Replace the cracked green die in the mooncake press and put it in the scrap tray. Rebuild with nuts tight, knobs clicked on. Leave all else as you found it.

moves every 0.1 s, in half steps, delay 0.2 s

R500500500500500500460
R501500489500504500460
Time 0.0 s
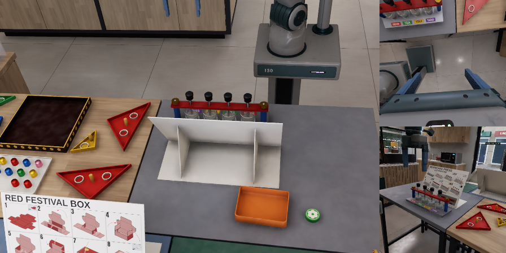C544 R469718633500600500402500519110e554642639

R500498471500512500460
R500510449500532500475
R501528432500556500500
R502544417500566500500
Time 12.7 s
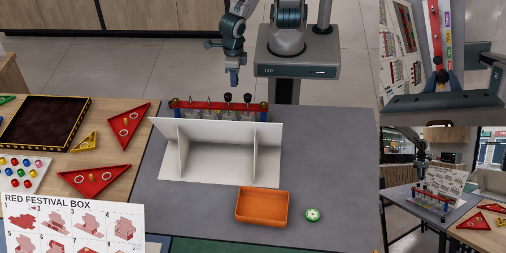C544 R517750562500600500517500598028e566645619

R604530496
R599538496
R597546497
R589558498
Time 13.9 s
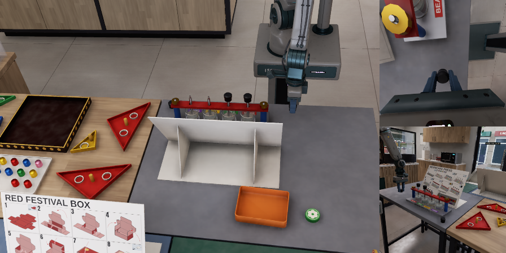C544 R566790560500600500517500598028e578655596

R500524500
R500510500
hold
hold
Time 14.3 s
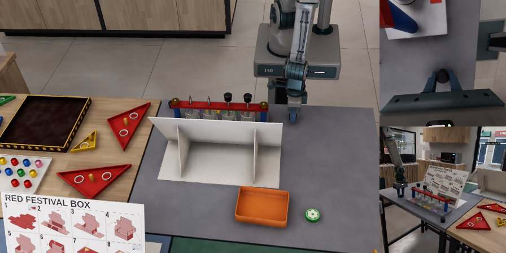C544 R566798560500600500517500598028e577658591

R500500500
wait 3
R500500500500500500518
hold
hold
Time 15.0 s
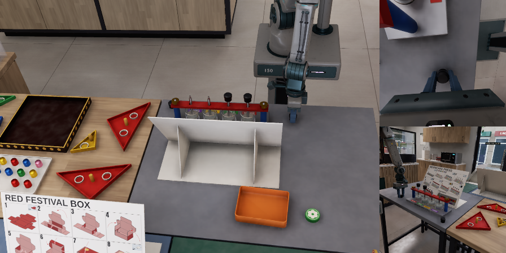C544 R566798560500600500517500598034e577658591

hold
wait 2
R500476500
R498450499
R496422500
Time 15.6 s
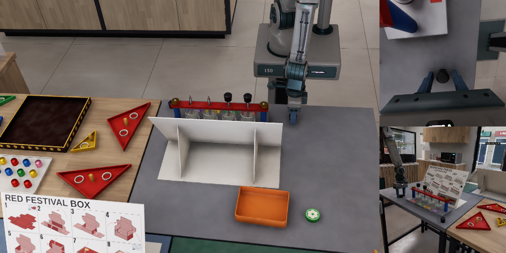C544 R566796560500600500517500598046e577657593

R489406499
R479400499
R465402499
R445410498
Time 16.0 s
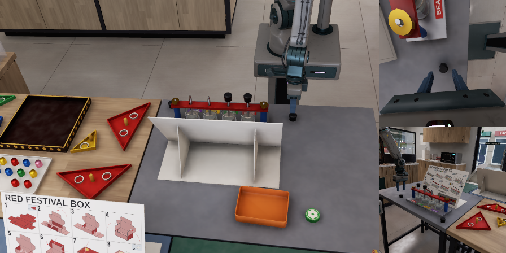C544 R564778560500600500517500598046e578648609

R432422499
R417436498
R408448498
R401462499
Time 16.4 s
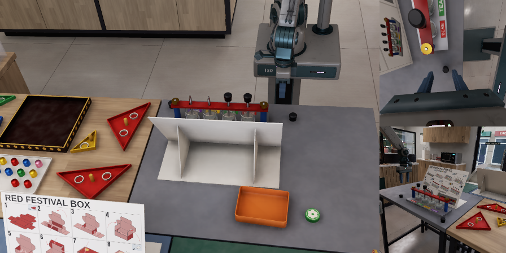C544 R550760560500600500517500598046e573644621

R398474500
R396482499
R394486498
R394494498
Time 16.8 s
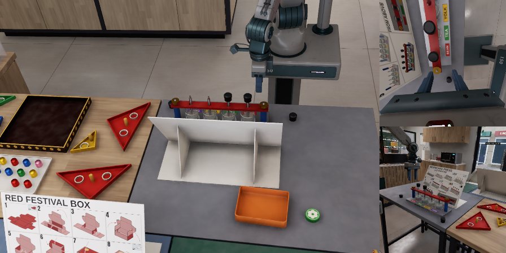C544 R528754560500600500518500598046e568644619

R401502499
R425514500
R452522499
R478516500
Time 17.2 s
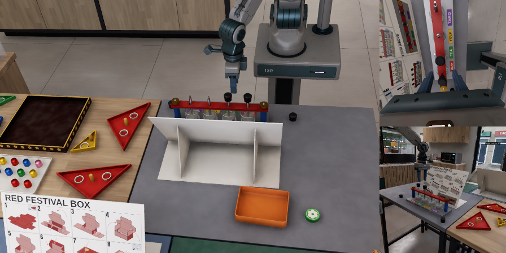C544 R508754560500600500518500598046e562648610

R493506501
hold
hold
hold
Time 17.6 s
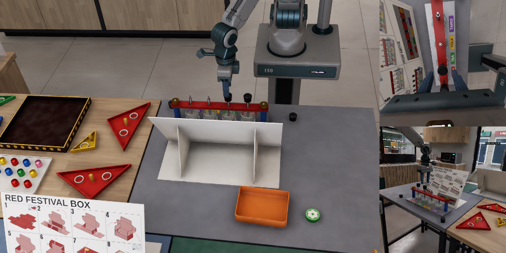C544 R505756560500600500518500598046e560649608

hold
R503522499
R504542497
R501546498
R500536500
